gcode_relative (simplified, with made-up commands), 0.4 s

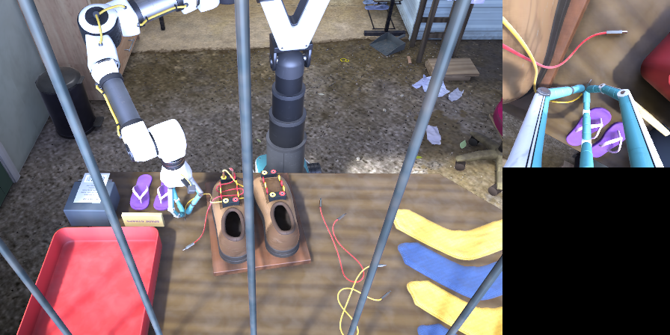R 469 -408 812, 0 0 -100, -1 -100 0, 2, tips 0 -10 200, 5 4 199, -4 3 199. Base. Camera 1298 -304 1835, -69 8 -72, 14 99 -2

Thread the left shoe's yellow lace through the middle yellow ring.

G91 G1 X-0.1 Y-0.5 Z12.8 A0.0 B0.0 C0.0 S0.0
M100 (index) -1.1 -0.3 0.2
